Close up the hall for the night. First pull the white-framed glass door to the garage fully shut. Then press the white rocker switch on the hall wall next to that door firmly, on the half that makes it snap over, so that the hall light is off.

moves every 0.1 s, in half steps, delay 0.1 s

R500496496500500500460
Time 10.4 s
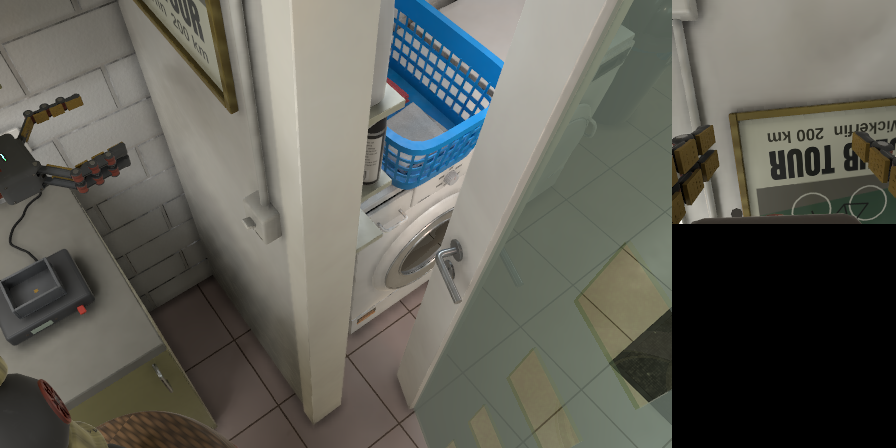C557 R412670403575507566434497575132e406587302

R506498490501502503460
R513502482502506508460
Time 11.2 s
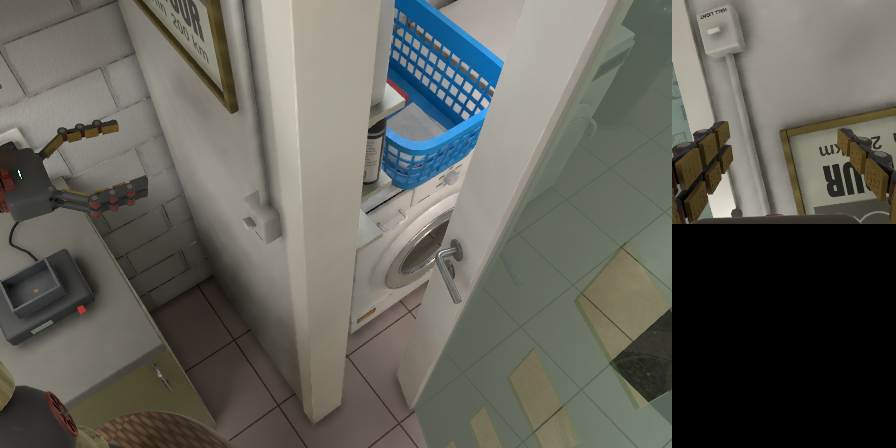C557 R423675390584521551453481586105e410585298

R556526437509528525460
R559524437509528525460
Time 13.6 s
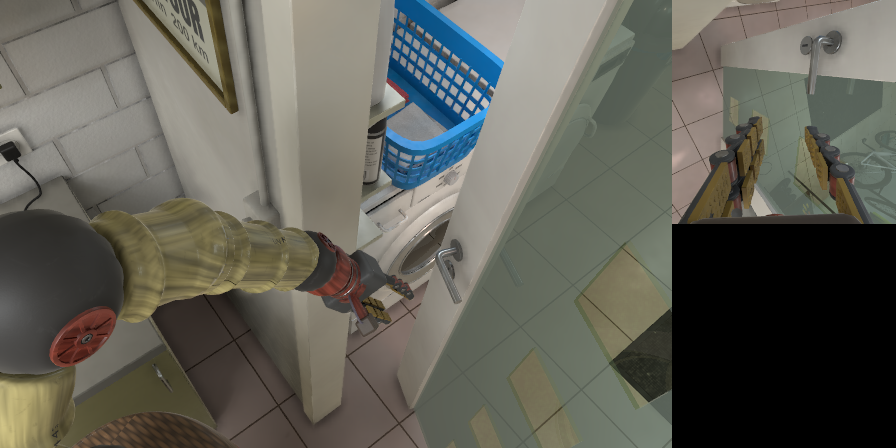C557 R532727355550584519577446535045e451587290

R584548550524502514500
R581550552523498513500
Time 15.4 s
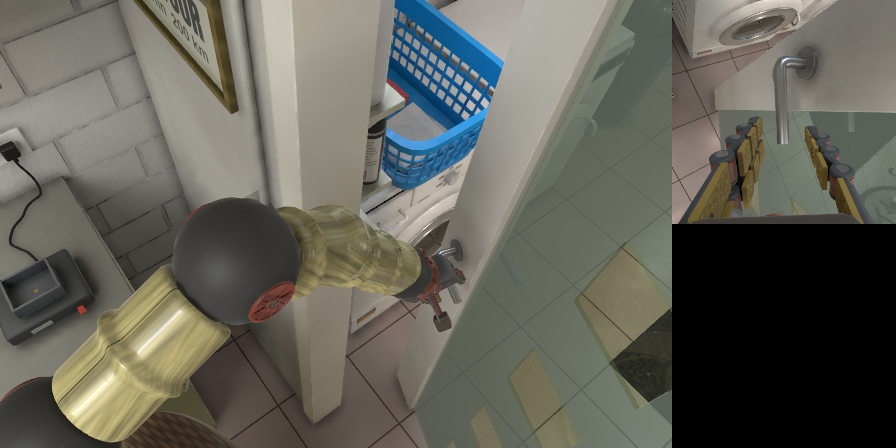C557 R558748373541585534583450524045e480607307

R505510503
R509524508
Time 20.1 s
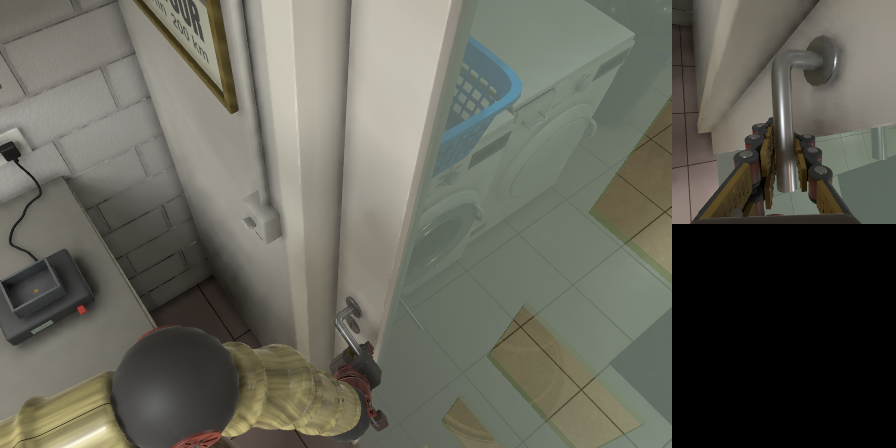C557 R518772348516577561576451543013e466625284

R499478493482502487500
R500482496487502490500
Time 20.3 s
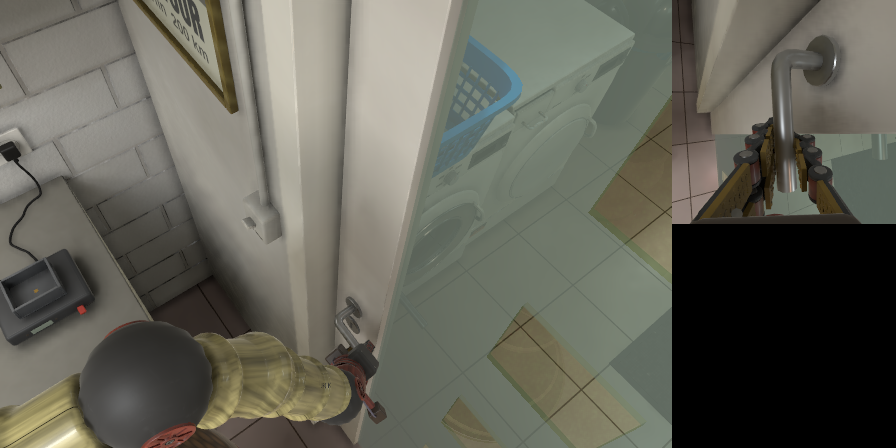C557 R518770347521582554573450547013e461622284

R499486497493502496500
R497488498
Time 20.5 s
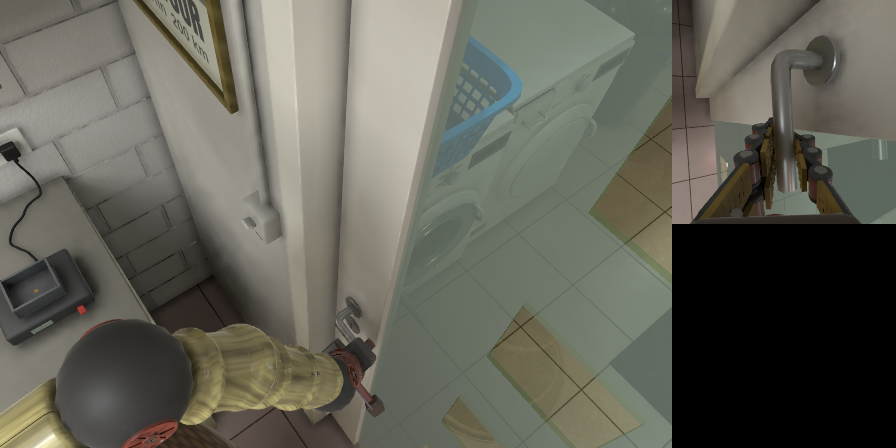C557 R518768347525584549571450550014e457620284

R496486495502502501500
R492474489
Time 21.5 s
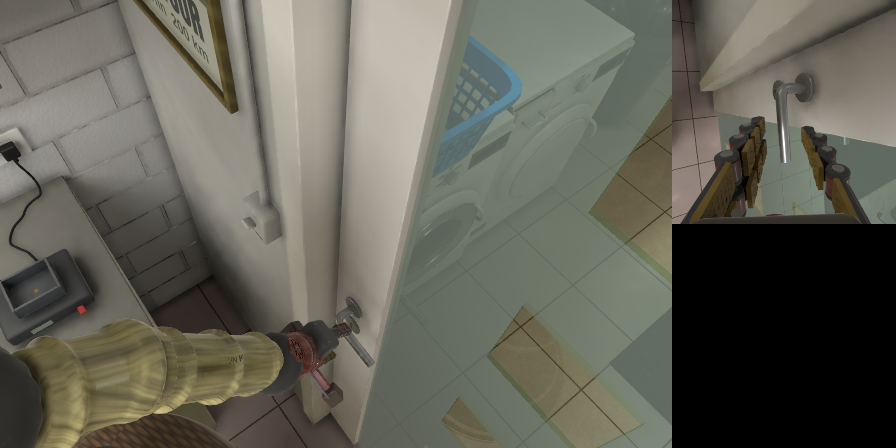C557 R502741343531584544571448549040e437599271

R428430535496502495500
R425434540497502498500e483474456
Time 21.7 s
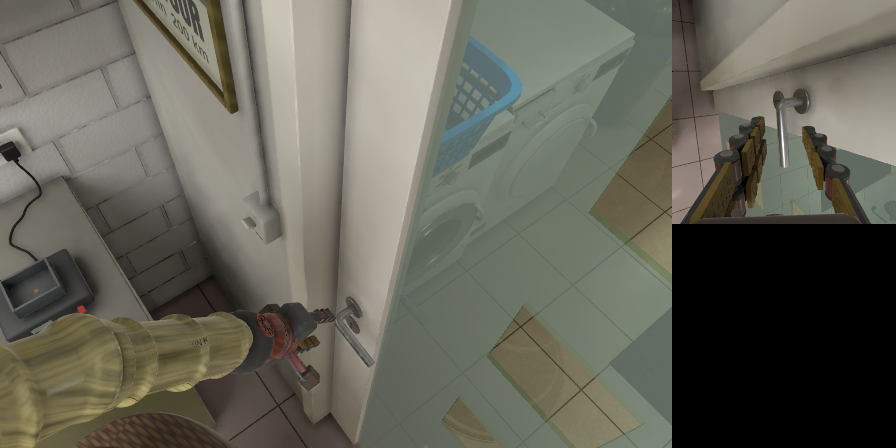C557 R494733346534584542570447549040e432594266

R424440545497502498500e495486460
R423442551497502498500e507490472
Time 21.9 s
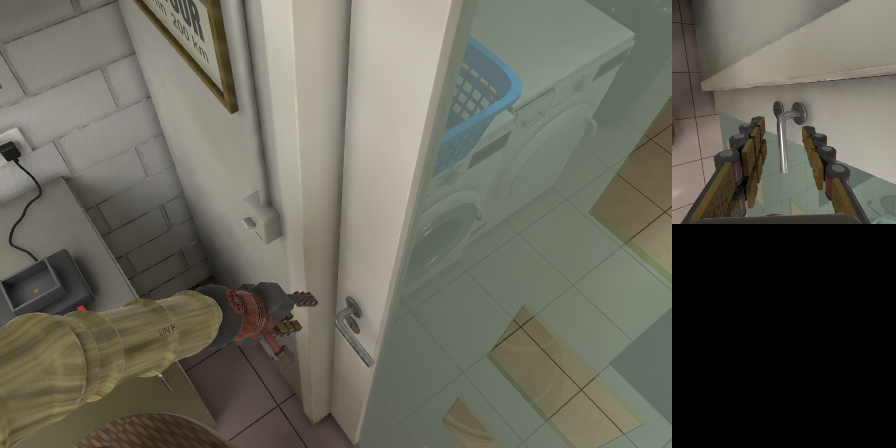C557 R486726351536584540570447549038e429592261

R426444555497500498500
R426448559495500497500
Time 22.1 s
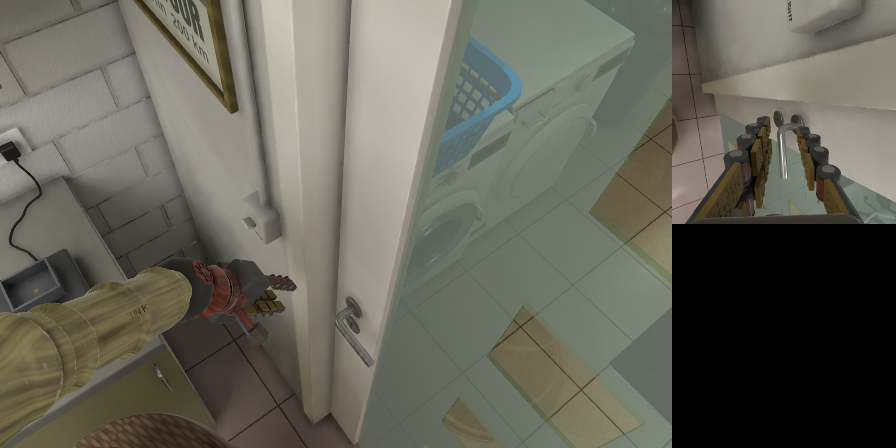C557 R478720356538584539569447549024e430591257

R425450564495502497500
R428454567497502498500
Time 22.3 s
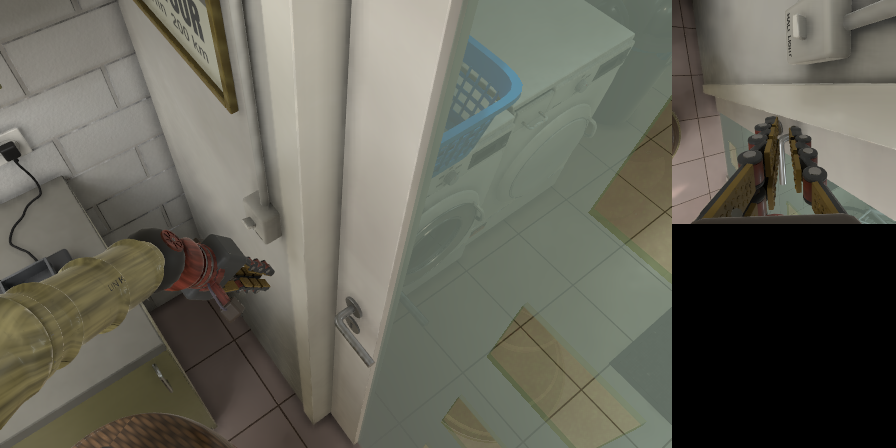C557 R470715363540584536568446549006e432590257

R431460569497502496500
R440470570497502496500
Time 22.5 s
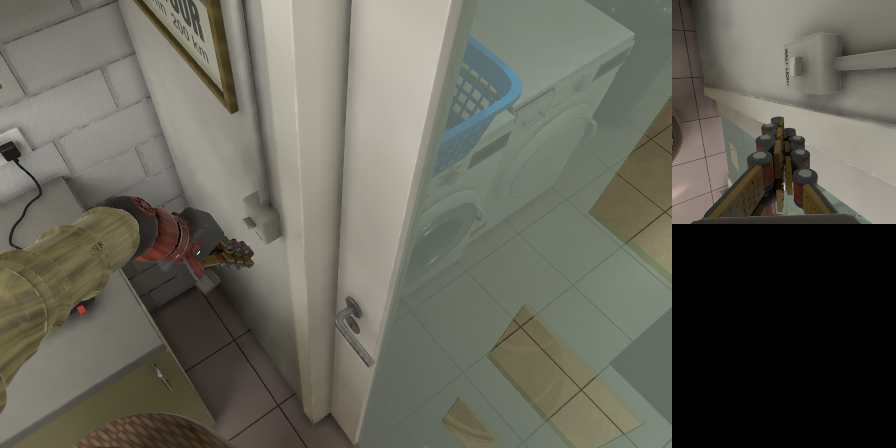C557 R463710371541584535568446549000e434589261

R454478566497502498500
R473490552
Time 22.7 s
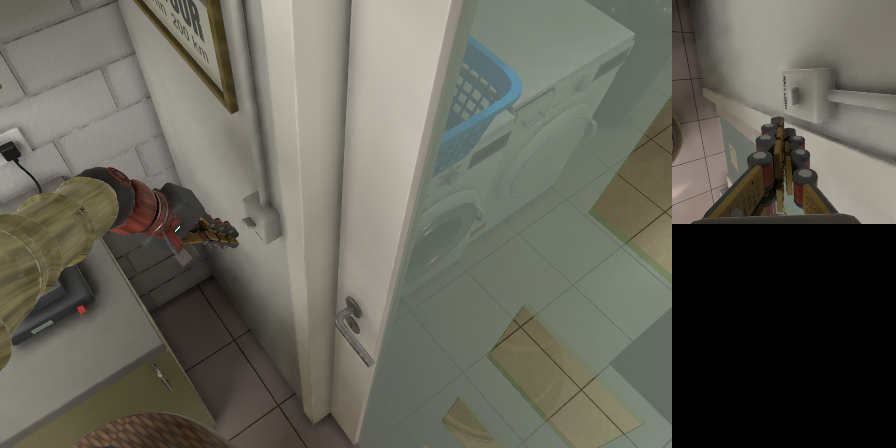C557 R456707379543584533568446550000e434588269

R489498533500500500500
R498500512
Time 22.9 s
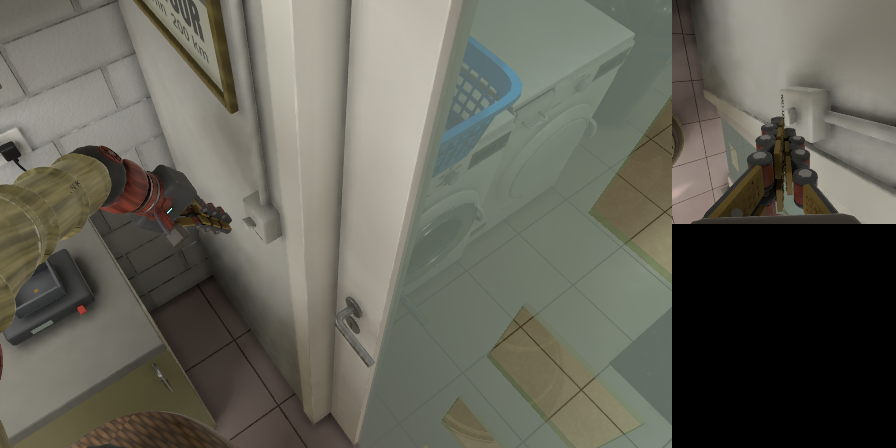C557 R454707384544584531568446550000e433588276

hold
hold
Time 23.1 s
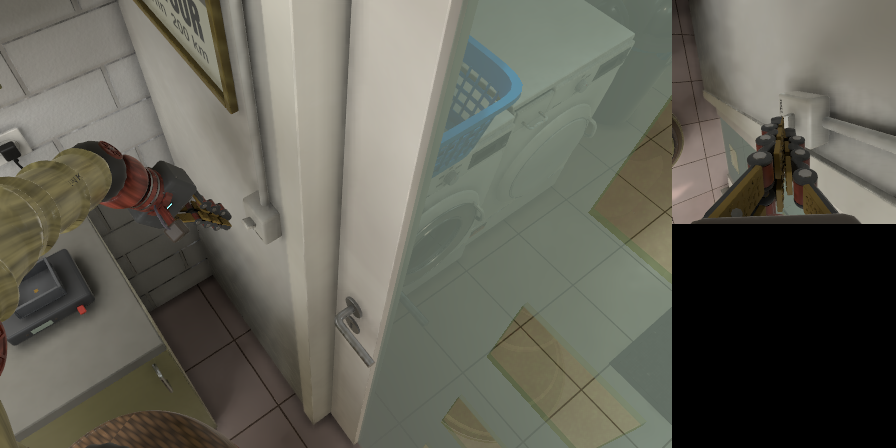C557 R454707385544584532568446550000e433588278

hold
hold
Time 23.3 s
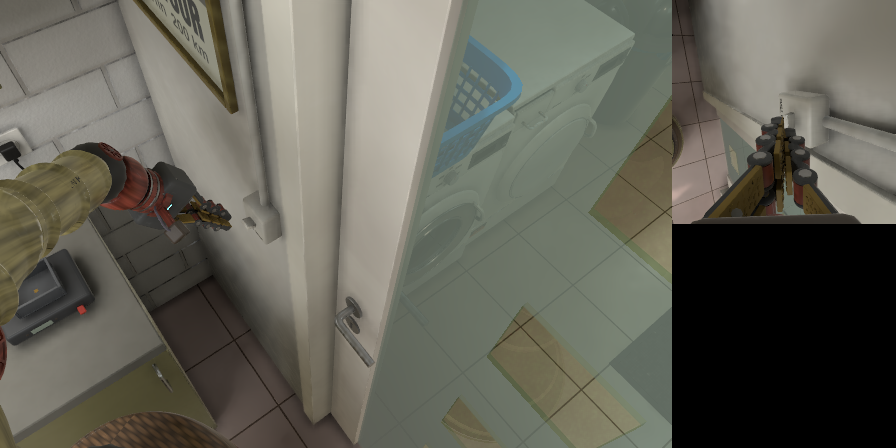C557 R454707385544584532568446550000e433588278

R503496499
R504496497
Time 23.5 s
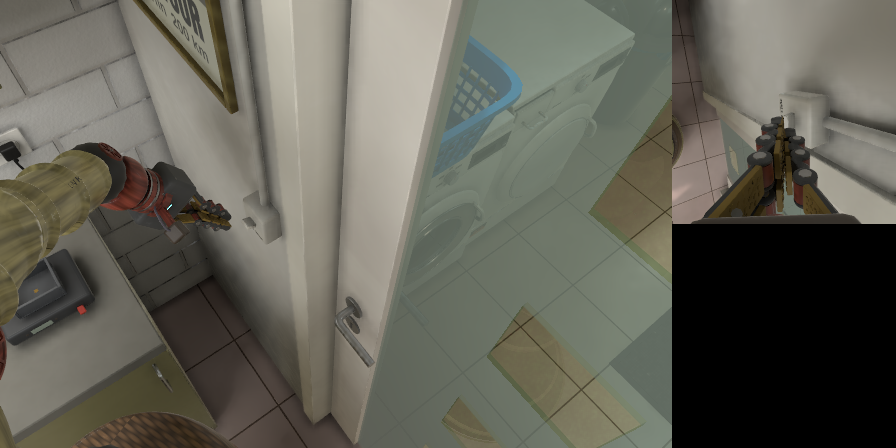C557 R454707385544584532568446550000e433588278

R503496495
hold
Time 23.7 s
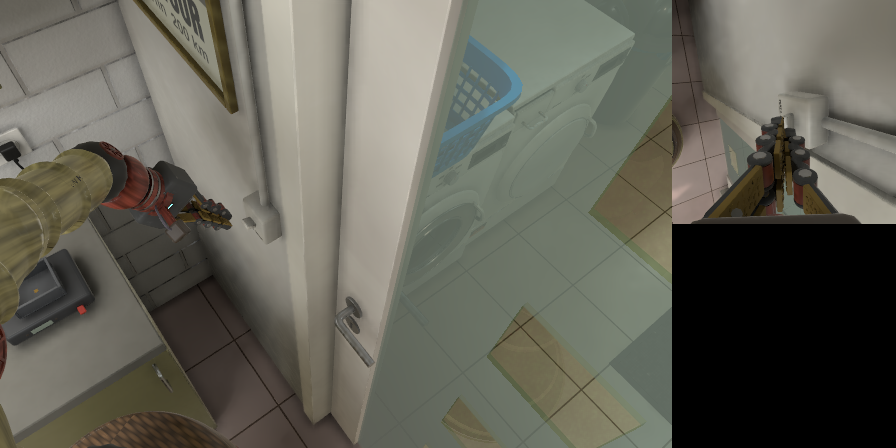C557 R454707385544584532568446550000e433588278

hold
hold
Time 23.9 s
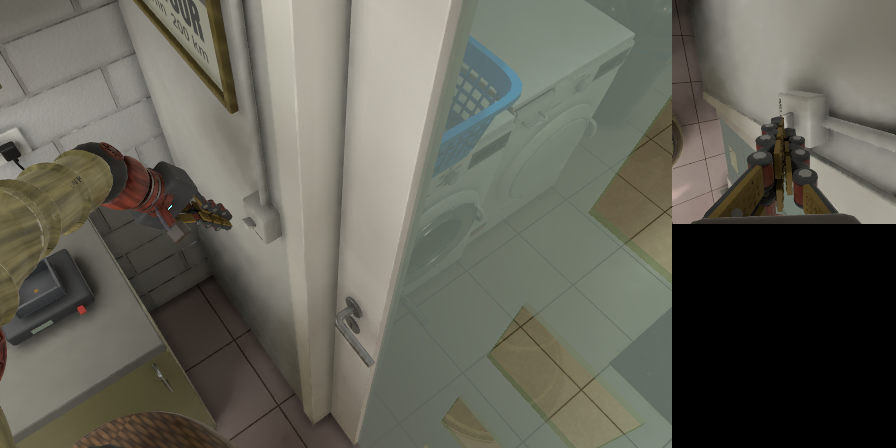C557 R454707385544584532568446550000e433588277

R508508502
R515520506
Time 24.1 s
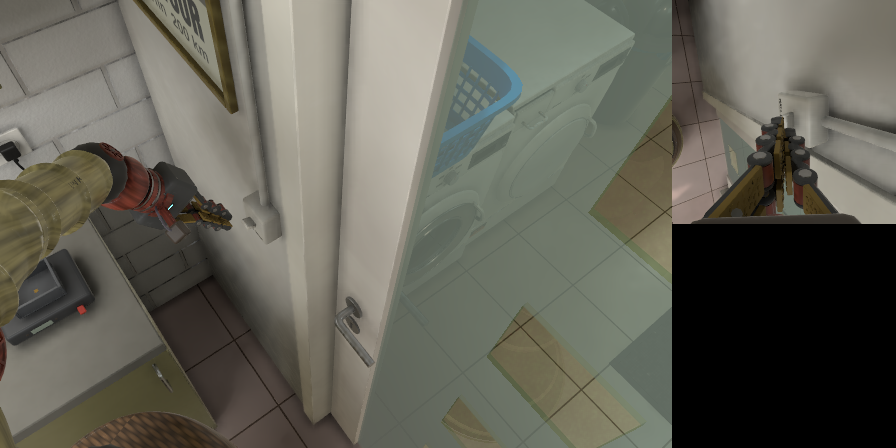C557 R454707385544584532568446550000e433588277

R518528508
R520528509501498498500
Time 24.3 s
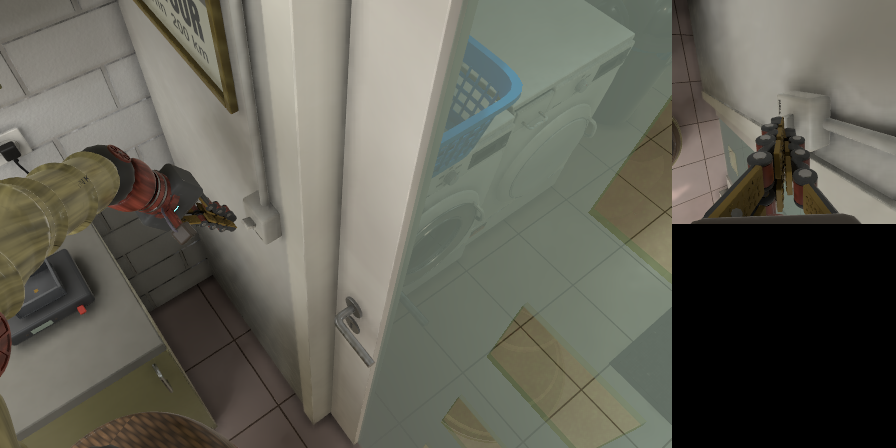C557 R456710387544584532568446550000e433589280

R519526506
R514520503
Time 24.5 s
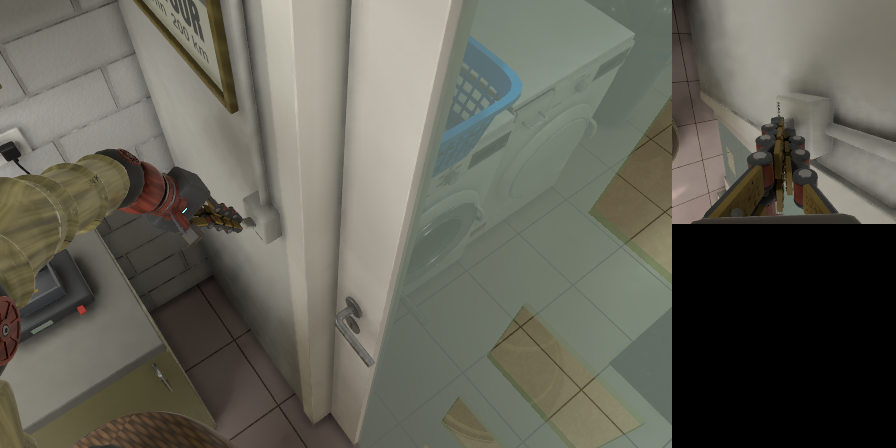C557 R458714388544584532567446550000e433590283

R510516503
R508512502
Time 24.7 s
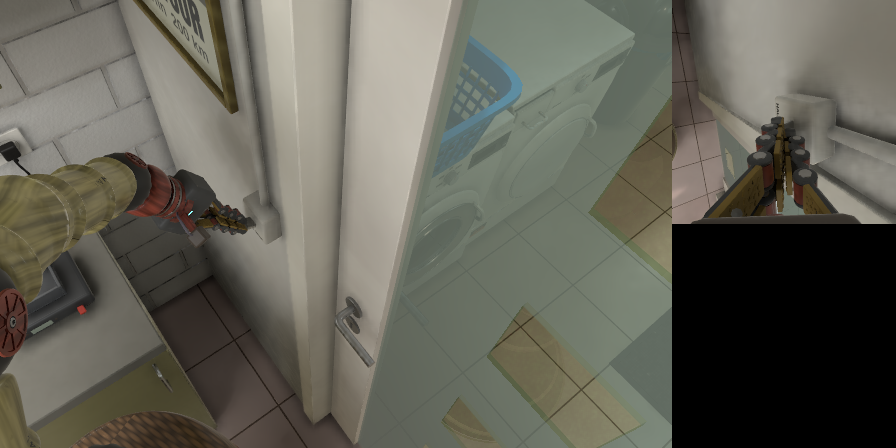C557 R460716389544584532567445550000e433591285

R508510502
R506512501
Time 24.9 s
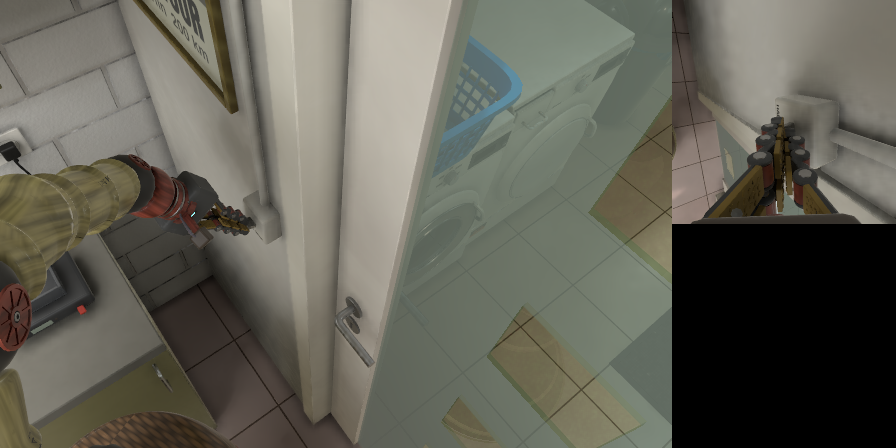C557 R460718389544584532567445550000e433592286

R507518499
R510518503
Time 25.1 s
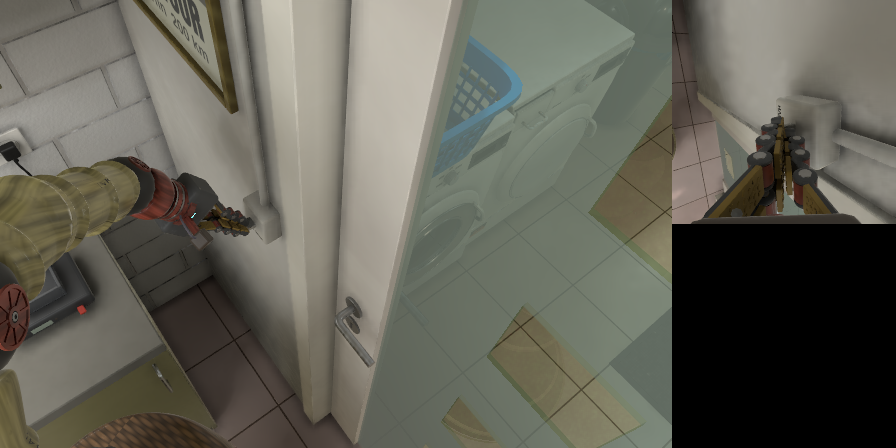C557 R460719389544584533567445550000e433592287

hold
R504506500
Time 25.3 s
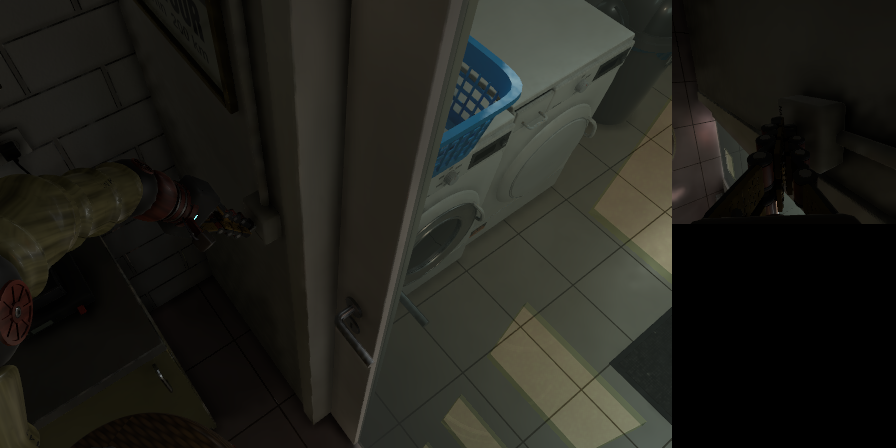C557 R461720389544584532567445550000e433593289

hold
hold
R498496495500500500540
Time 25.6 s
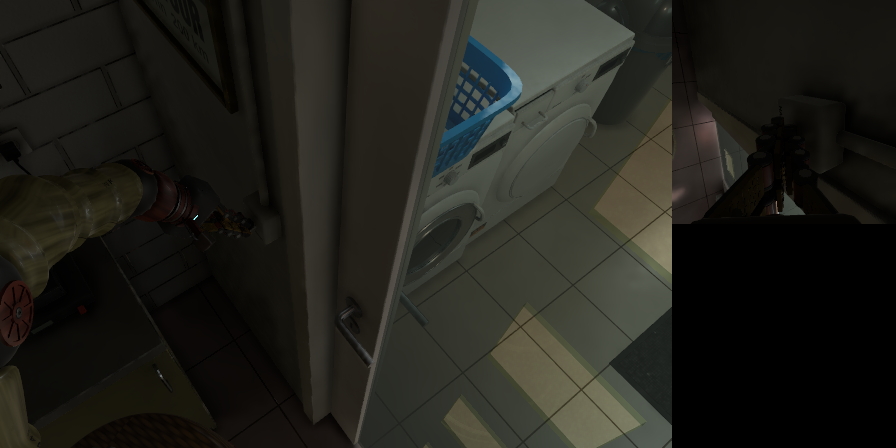C557 R461720389544584533567445550000e433593289

R487486486500500500540
R471472474500500500540
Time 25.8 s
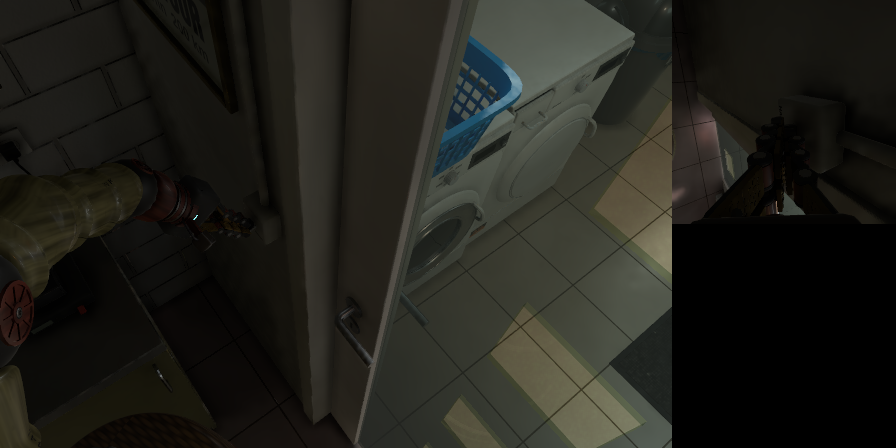C557 R460720389544584532567445550000e433593288

R454458460502500501540
R439454450502500501540
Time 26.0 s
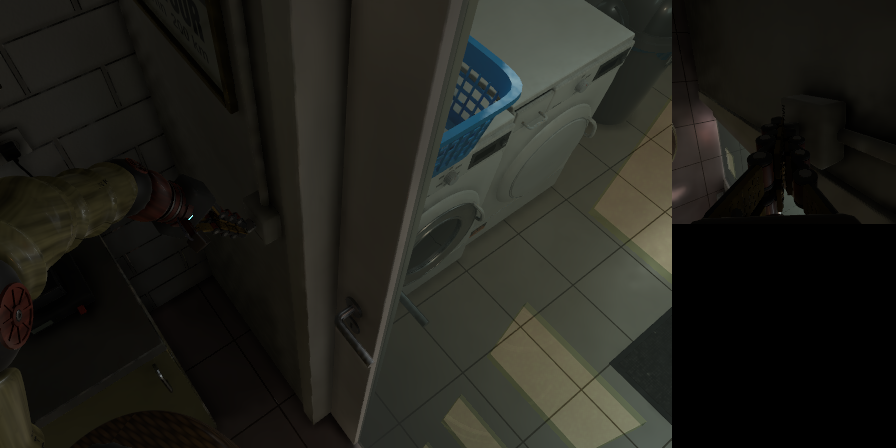C557 R458718388544584532567445550000e433592285

R434456447500500500540
R440464452497500501540
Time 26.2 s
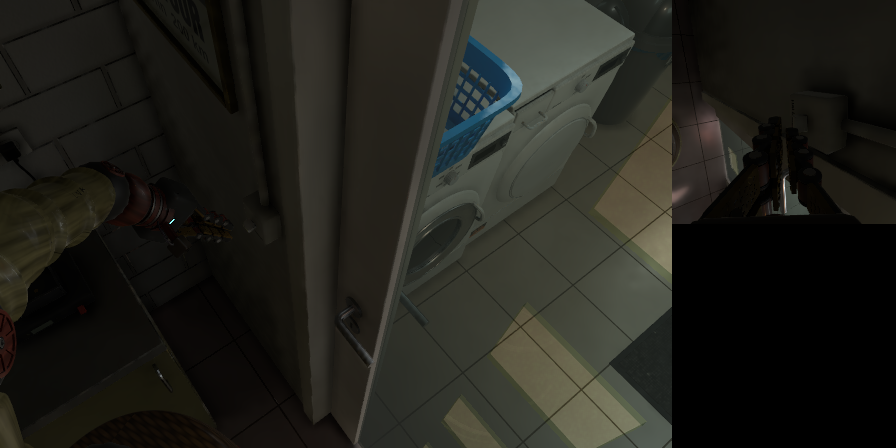C557 R451713383544583533567445550008e433590278

R449474460497500501540
R463480472499500502540
